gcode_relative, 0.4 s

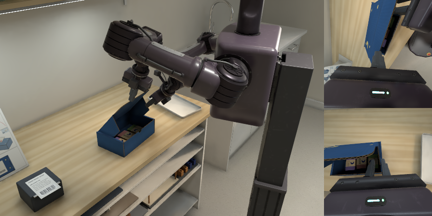R 467 -171 165, 68 -13 -72, -20 -98 -1, 18. L 485 -29 261, 33 -6 -94, -94 0 -33, 0. Base. Camera -35 983 850, 31 -81 -49, -93 -36 1

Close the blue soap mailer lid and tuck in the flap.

T1 G91 G1 X-2.6 Y-72.6 Z11.3 A2.8 B4.9 C6.1 S69.2
T2 G91 G1 X-0.5 Y-0.9 Z0.7 A0.0 B-0.4 C-0.2 S0.5
